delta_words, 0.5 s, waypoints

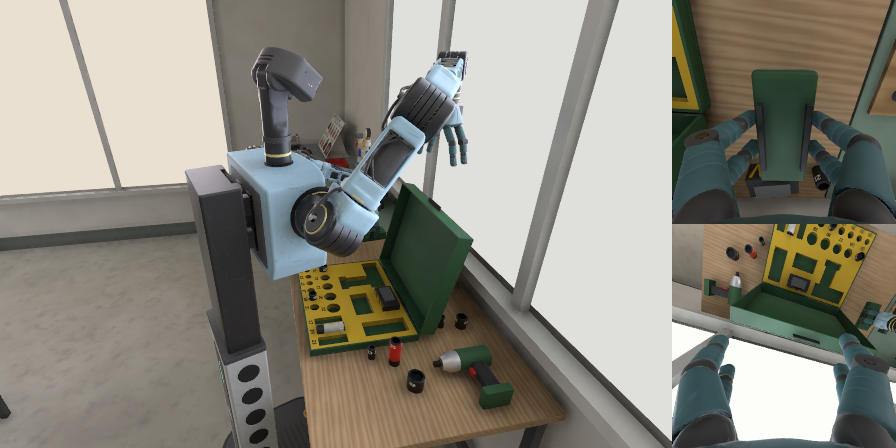R 283 279 970, 0 100 0, -48 0 88, 112, tips 19 -66 131, 19 66 131, -19 66 131, -19 -66 131. L 133 724 1366, 1 100 3, -24 -2 97, 51, tips 18 34 131, 19 -34 131, -19 -34 131, -19 33 131. Base. Camera 812, 0 45 89, 100 1 0

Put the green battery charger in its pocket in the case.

R right 0 tipaway 0 L left 41 up 36 near 138 tipaway 7 cw 19 tipleft 9 close 15t500475493i500539486m500540485r500462486 B500500500
